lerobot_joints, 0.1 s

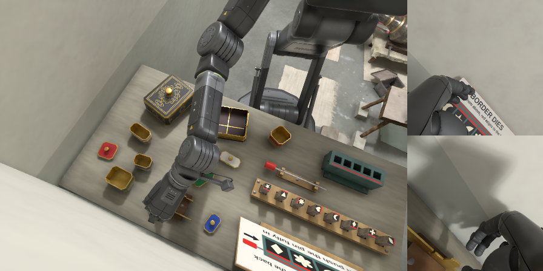R joints 51 27 -29 48 6 -59 18, 650 -463 887, -5 -37 -93, 96 -27 5, 21, tips 15 29 124, 24 65 125, 6 64 125, -10 40 66, -22 39 59. L joints 9 27 12 105 92 -47 34, 503 244 1104, 27 -96 1, -96 -27 -4, 96, tips 15 12 123, 21 -106 124, 4 -106 125, -13 -107 122, -28 -104 102. Torso joints 366. Base. Camera 735 -352 1580, -40 -3 -91, -14 99 3
{"right_j1.pos": 51.4, "right_j2.pos": 27.4, "right_j3.pos": -28.8, "right_j4.pos": 47.9, "right_j5.pos": 6.2, "right_j6.pos": -59.2, "right_j7.pos": 18.0, "right_grip.pos": 21, "right_thumb_x.pos": 15.2, "right_thumb_y.pos": 28.9, "right_thumb_z.pos": 124.5, "right_index_x.pos": 23.5, "right_index_y.pos": 64.6, "right_index_z.pos": 125.4, "right_middle_x.pos": 6.3, "right_middle_y.pos": 64.4, "right_middle_z.pos": 125.2, "right_ring_x.pos": -9.8, "right_ring_y.pos": 40.1, "right_ring_z.pos": 65.7, "right_little_x.pos": -21.6, "right_little_y.pos": 38.9, "right_little_z.pos": 59.3, "left_j1.pos": 8.6, "left_j2.pos": 26.7, "left_j3.pos": 11.9, "left_j4.pos": 104.7, "left_j5.pos": 92.3, "left_j6.pos": -46.8, "left_j7.pos": 34.3, "left_grip.pos": 100, "left_thumb_x.pos": 15.0, "left_thumb_y.pos": 12.0, "left_thumb_z.pos": 123.1, "left_index_x.pos": 21.1, "left_index_y.pos": -105.6, "left_index_z.pos": 124.2, "left_middle_x.pos": 4.0, "left_middle_y.pos": -106.2, "left_middle_z.pos": 125.3, "left_ring_x.pos": -12.6, "left_ring_y.pos": -106.9, "left_ring_z.pos": 121.5, "left_little_x.pos": -28.1, "left_little_y.pos": -104.4, "left_little_z.pos": 102.2, "t1.pos": 366.1, "forward.pos": 0.0, "left.pos": 0.0, "turn_left.pos": 0.0}

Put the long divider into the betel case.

{"right_j1.pos": 50.8, "right_j2.pos": 26.4, "right_j3.pos": -29.0, "right_j4.pos": 44.6, "right_j5.pos": 5.2, "right_j6.pos": -56.0, "right_j7.pos": 18.9, "right_grip.pos": 21, "right_thumb_x.pos": 15.5, "right_thumb_y.pos": 29.3, "right_thumb_z.pos": 124.7, "right_index_x.pos": 23.6, "right_index_y.pos": 64.8, "right_index_z.pos": 125.5, "right_middle_x.pos": 6.5, "right_middle_y.pos": 65.0, "right_middle_z.pos": 125.8, "right_ring_x.pos": -9.8, "right_ring_y.pos": 40.1, "right_ring_z.pos": 65.7, "right_little_x.pos": -21.4, "right_little_y.pos": 38.9, "right_little_z.pos": 59.4, "left_j1.pos": 8.7, "left_j2.pos": 26.7, "left_j3.pos": 11.9, "left_j4.pos": 104.6, "left_j5.pos": 92.3, "left_j6.pos": -46.8, "left_j7.pos": 34.3, "left_grip.pos": 100, "left_thumb_x.pos": 15.0, "left_thumb_y.pos": 11.9, "left_thumb_z.pos": 123.1, "left_index_x.pos": 21.1, "left_index_y.pos": -105.6, "left_index_z.pos": 124.2, "left_middle_x.pos": 4.0, "left_middle_y.pos": -106.2, "left_middle_z.pos": 125.3, "left_ring_x.pos": -12.6, "left_ring_y.pos": -106.9, "left_ring_z.pos": 121.5, "left_little_x.pos": -28.1, "left_little_y.pos": -104.4, "left_little_z.pos": 102.2, "t1.pos": 366.1, "forward.pos": 0.0, "left.pos": 0.2, "turn_left.pos": 0.0}
